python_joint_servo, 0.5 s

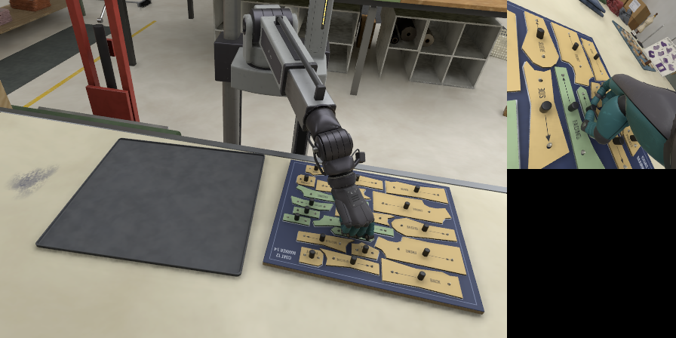R joints -20 83 156 14 -49 -24, 721 290 20, -1 -1 -100, 79 61 -2, 0, tips 18 34 104, 19 61 104, 7 33 73, -8 28 67, -17 31 59. Torso joints 599. Base. Camera 1341 106 685, -78 -8 -62, -14 99 4
arm.servo_j([-0.341, 1.451, 0.156, 0.241, -0.860, -0.413])
arm.gripper.move(0.000)
arm.move_thumb(0.018, 0.034, 0.104)
arm.move_index(0.019, 0.061, 0.104)
arm.move_middle(0.007, 0.033, 0.073)
arm.move_ring(-0.008, 0.028, 0.067)
arm.move_little(-0.017, 0.031, 0.059)
torso.move(0.599)
base.move(0.000, 0.000, 0.000)

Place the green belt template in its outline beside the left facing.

arm.servo_j([-0.321, 1.532, 0.140, 0.239, -0.943, -0.413])
arm.gripper.move(0.019)
arm.move_thumb(0.016, 0.020, 0.106)
arm.move_index(0.016, 0.075, 0.105)
arm.move_middle(0.006, 0.036, 0.084)
arm.move_ring(-0.009, 0.030, 0.076)
arm.move_little(-0.018, 0.032, 0.068)
